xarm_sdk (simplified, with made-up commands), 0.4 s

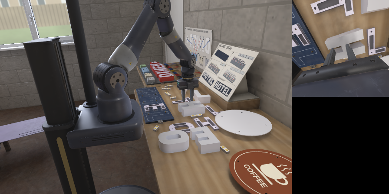R 465 228 78, 0 0 -100, 100 3 0, 36. Base. Camera 114 -775 540, 10 92 -38, 99 -14 -7
arm.set_servo_cartesian([465.3, 228.2, 78.4, 179.9, 0.1, 91.7])
arm.set_gripper_position(277)
base.move(0.0, 0.0, 0.0)

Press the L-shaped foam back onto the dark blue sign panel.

arm.set_servo_cartesian([557.8, 193.6, 74.1, 179.9, 0.1, 92.2])
base.move(0.1, -0.1, 0.0)
